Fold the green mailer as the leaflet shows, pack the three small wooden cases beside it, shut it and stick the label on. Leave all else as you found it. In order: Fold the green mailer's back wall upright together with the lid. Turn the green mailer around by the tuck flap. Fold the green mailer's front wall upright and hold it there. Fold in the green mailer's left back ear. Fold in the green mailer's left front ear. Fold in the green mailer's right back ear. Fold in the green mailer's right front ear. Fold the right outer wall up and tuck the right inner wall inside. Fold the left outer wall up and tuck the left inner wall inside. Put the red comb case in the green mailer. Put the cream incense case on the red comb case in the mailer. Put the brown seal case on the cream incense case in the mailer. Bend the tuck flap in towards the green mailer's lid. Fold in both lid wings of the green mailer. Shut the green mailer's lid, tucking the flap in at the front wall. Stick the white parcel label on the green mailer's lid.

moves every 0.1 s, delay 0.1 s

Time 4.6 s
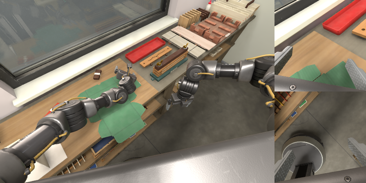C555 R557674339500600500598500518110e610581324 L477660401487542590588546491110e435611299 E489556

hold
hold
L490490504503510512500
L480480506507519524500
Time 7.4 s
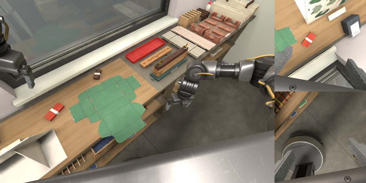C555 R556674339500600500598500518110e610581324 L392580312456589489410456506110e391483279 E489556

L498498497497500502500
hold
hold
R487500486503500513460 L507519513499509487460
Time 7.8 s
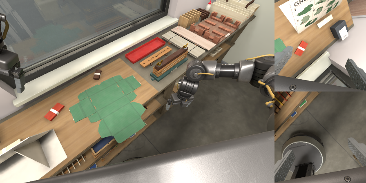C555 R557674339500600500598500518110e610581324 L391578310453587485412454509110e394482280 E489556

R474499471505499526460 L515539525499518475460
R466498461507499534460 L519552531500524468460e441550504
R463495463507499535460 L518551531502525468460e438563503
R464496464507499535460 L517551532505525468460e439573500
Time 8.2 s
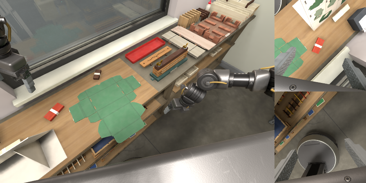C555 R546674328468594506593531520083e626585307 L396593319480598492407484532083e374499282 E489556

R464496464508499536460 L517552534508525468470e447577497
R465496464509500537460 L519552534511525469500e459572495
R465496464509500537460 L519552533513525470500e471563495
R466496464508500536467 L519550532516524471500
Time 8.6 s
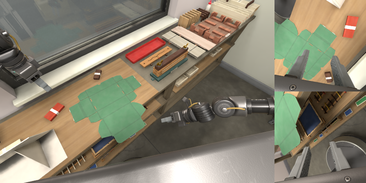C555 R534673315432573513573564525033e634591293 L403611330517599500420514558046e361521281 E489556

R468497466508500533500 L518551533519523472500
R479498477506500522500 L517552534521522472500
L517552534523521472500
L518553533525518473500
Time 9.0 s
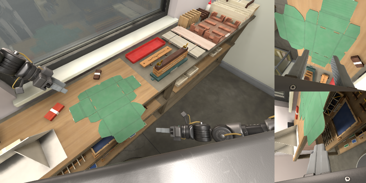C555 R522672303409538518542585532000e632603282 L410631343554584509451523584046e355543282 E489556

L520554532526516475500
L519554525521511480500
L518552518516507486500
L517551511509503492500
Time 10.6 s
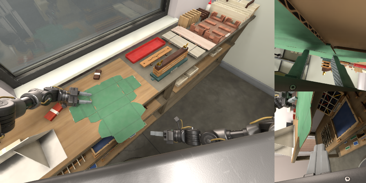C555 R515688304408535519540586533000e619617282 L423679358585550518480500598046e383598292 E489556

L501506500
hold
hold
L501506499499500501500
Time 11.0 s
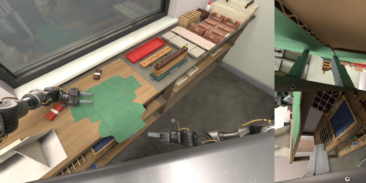C555 R513692304409536519540585533000e618618282 L423679358585549518480499598046e383599293 E489556

hold
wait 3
R499501502
hold
hold
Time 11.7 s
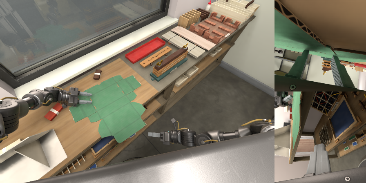C555 R513692304409536519540585533000e618618283 L423679358585549517480499598046e383599293 E489556

hold
R481500504 L501508500
R463500508 L502509500
R450499511
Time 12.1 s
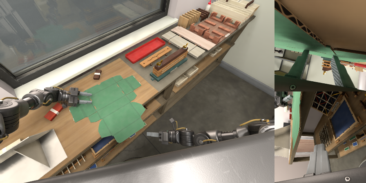C555 R506691306409535520540585533000e613621284 L423679359585549517481499598046e384599293 E489556

R454498511e470514513
R468486510501500500500e484504514
R486473506502499500500
R496466505504498499500
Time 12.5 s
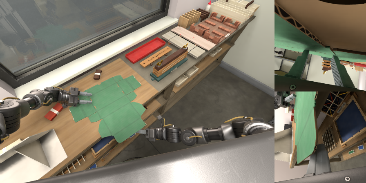C555 R493686309408535520540585534000e607623289 L423679359586549517481499598046e384599293 E489556

R498464506504498499500
R496464508504498499500
R494464510504498499500
R491459514506498498500
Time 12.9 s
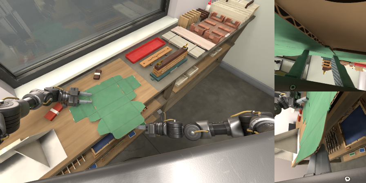C555 R492672311409536519541582540000e611618293 L423679359586549517481499598046e384599293 E489556

R489456519506498498500e502483522
R486454523507498497500e498481527
R484456527507498496500
R480458530508497496500
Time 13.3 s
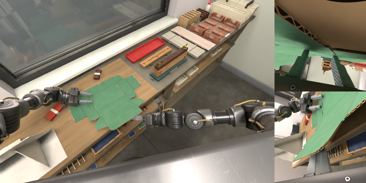C555 R487654319410538520543576549000e611611302 L423679359586549517480499598046e384600293 E489556

R477462532507497496500
R475466536507497496500
R473470538508497496500
R472475541508497496500e472480534
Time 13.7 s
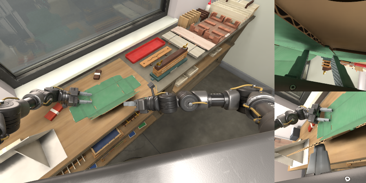C555 R478640332411540521544568559000e603604316 L423679359586549517480499598046e384600293 E489556

R471480543508498496500e469479533
R470486544507497493500 L500509499
R470490543506497491500
R480494530504498493500
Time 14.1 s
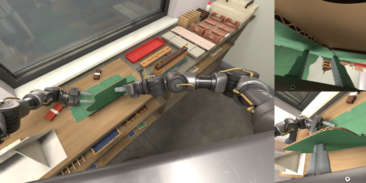C555 R468634347413545522546559566000e593598325 L423679359586549517480499598046e384600293 E489556

R492499513
hold
hold
hold
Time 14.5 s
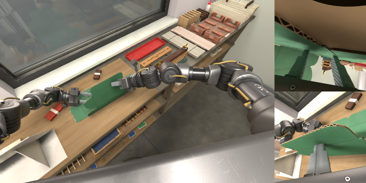C555 R465632352415548522548555568000e587593331 L423679359586549518480499598046e384600293 E489556

R489510513501496497500
R480519523502493494500
R476526528503493491500
R479531525503495490500
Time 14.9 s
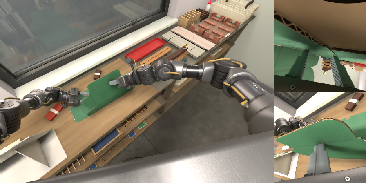C555 R460636357416551518546551572000e581592333 L423679359586549518480499598046e384600293 E489556

R482535521503496489500e462495509
R486537518503496489500e463495507
R489539515503496488500
R491541511503496488500
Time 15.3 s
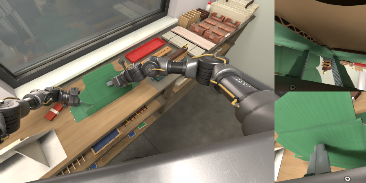C555 R454650364423562515548541577000e567590336 L423679359586548518480499598046e384600293 E489556

R495541506503496488500
R498539502502496489500
R501533500501498489500
R502528499499499490500
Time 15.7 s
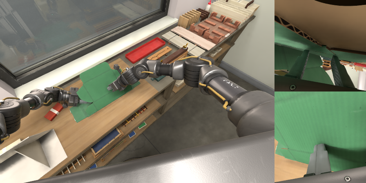C555 R453665366432572513549531581000e555592336 L423679359586548518480499598046e384600293 E489556

R500521500499500490500
R499517502498500491500
R499516503498500493500
R499518502498500495500
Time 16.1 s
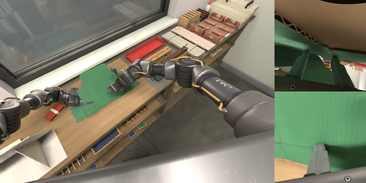C555 R452671367441580513552526581000e545591336 L423679359586549518480499598046e384600294 E489556

R500519501
R501521500
hold
R502519499
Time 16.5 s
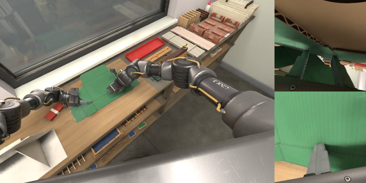C555 R451672368442580513553525581000e543592335 L423679359586549518480499598046e384600294 E489556

hold
hold
hold
hold
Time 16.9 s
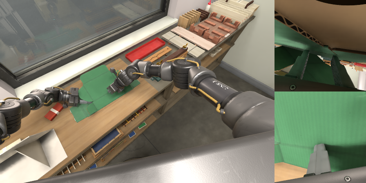C555 R451673368442580514553524582000e543592335 L423679359586548518480499598046e384600294 E489556

hold
hold
hold
R503512497
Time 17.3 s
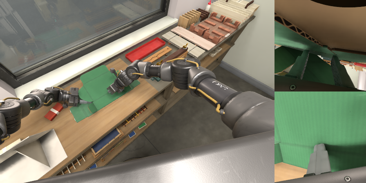C555 R451674368442580513553524581000e543592334 L423679359586548518480499598046e384600294 E489556

hold
hold
hold
hold
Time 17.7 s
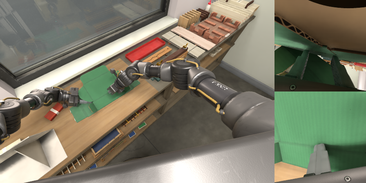C555 R452674367442581513553525581000e543593334 L423679359586548518480499598046e384600294 E489556

R502508498498500498500
hold
R502508499
hold
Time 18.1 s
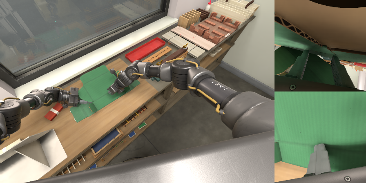C555 R452674367443581513553525581000e543592334 L423679359586548518480499598046e384600294 E489556

hold
R502506498499500500500
R505498494499500504500e518501503
R510490488500500508500
R515485482501500510500
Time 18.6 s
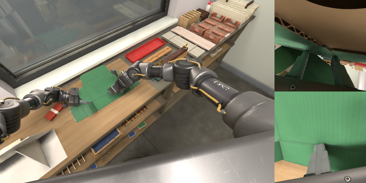C555 R454672365439578513551527581000e550593335 L424679359586548518480499598046e384600293 E489556

R517484479501500509500
R518488477
R518493476
R518499476500500501500
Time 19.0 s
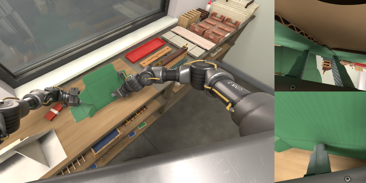C555 R461667355433573514549530582000e565595334 L423679359586548517480499598046e384600293 E489556

R517503477e524504495
R512504485
R504502495
hold
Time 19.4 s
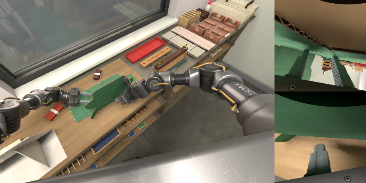C555 R466668349433572514549530582000e571596333 L423679359586549518480499598046e384600293 E489556

hold
R499501501
R506490499499500500540 L500504498
R517470494499500500540 L499495498
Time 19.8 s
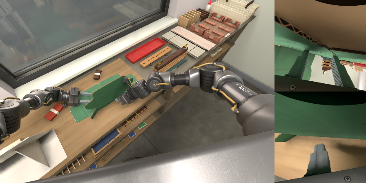C555 R467667348433573514549530582000e573596332 L424679358586549517480500598046e384599293 E489556

R524451491500500500540e532471508 L491481497
R524442488500500500540e530463510 L480465495
R521437486501499499540 L468459489496497501500
R518436485502497498527 L461461484490492501500
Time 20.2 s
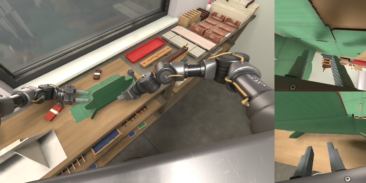C555 R475649344432572514549530582036e582586334 L419670356585550517480500598046e375591290 E489556

R510440488507492492500 L459469480483484500500
R500448491515484483500e466430523 L461478476476477500500
R490459495520477475500e439424524 L463484474473472499500
R484471497522473471500 L463486473473470498500
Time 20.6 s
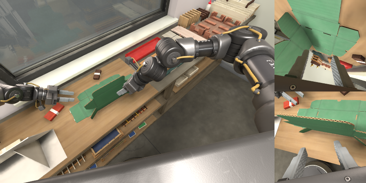C555 R477625340444582516536507593056e575559343 L401658347578557525452528583046e354575276 E489556

R480479499520471470500 L462487472473469497500
R480484500518469470500 L464486472475469496500
R480486501515469470500e419449485 L465486473476468495500
R481489501512469469500e419448475 L466487473477467494500
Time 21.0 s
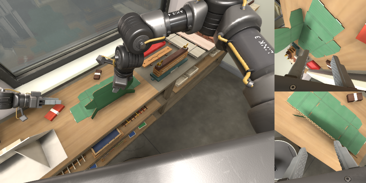C555 R471619340469593520498478598056e552542344 L389654338569564535429551548046e346570262 E489556

R480492502509469470500e420450465 L465487473479466493500
R480498504507469470500e424465460 L464487473481466492500
R484509506504475476500e440490468 L464487473482465490500
R492522508502486487500e464510484 L465485474483465489500
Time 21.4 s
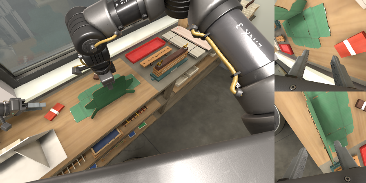C555 R462617342502597525445480581056e516523329 L373647326555569547426566488046e339563240 E489556

R500533510501495496500 L466486474484465487500
R504536511e496529506 L468486474486465487500
R504529508500500500500e501526507 L466486474488464486500
R501514503 L465486473489464485500
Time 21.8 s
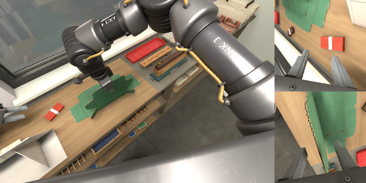C555 R462630345505597525441482579056e511533329 L358642315542571556456570444046e337557222 E489556

L471490478492471487500
R499500499 L484494487496484492500
hold
hold
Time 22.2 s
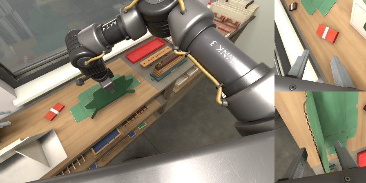C555 R462630345505596526441482579056e512534330 L351639310535571562481570431046e338554215 E489556

hold
hold
hold
R500499498 L500500499
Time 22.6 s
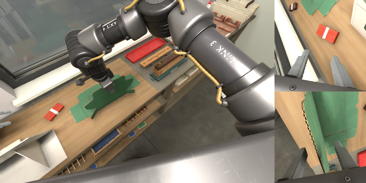C555 R462631345505597526441482579056e512534330 L351639310535571561481570431046e338554214 E489556

R501499498 L500500499
hold
hold
hold
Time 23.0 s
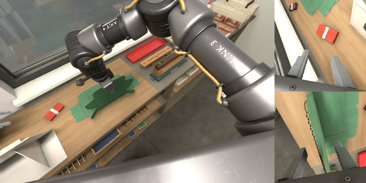C555 R462630345505597526441482579056e512533329 L351639309535571561481570431046e338554214 E489556

R500500499500500500460
R500500499500500500460
R500500500500500500460
hold
R500500500500500500460
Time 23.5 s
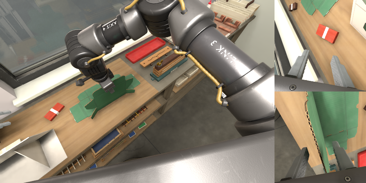C555 R462630345505597526441482579035e512533330 L351639309535571561481570431046e338554214 E489556

R500500500500500500472
hold
hold
hold
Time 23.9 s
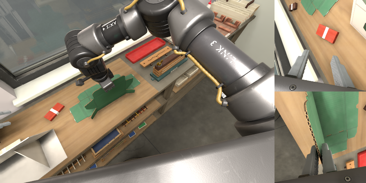C555 R462630345505597526441482579003e511534329 L351639309535571561481570431046e338554214 E489556

hold
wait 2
R501500501
hold
hold
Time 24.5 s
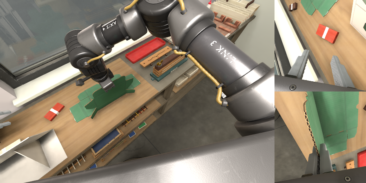C555 R462630345505596526441482579002e512534330 L351639309535571561481570431046e338554214 E489556

R501500500
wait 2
R506487495500496500500
R514475488500490500500
R527474479500478500500
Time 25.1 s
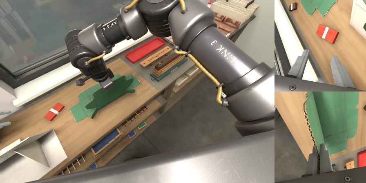C555 R464628343504596526438482576002e515529330 L351639309535571561481570431046e338554214 E489556

R539484472499469500500
R543493477499464500500
R540497486499463500500e549488514
R533500497500463500500e548493512
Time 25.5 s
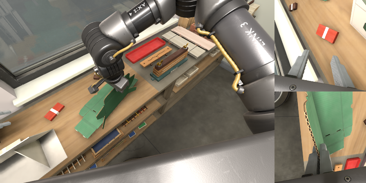C555 R478622335493597525412482544002e533522337 L351639309535571561481570431046e338554214 E489556

R528500503500463500500
R524501508500463500500
R520500511500463500500
R516500514500463500500
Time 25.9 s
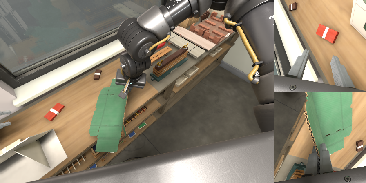C555 R488622335482597519402482501002e549522339 L351639309535571561481570431046e338554214 E489556

R511500517500463500500e533504502
R506500519501463500500
R502500521501463500500
R498500521501463500500
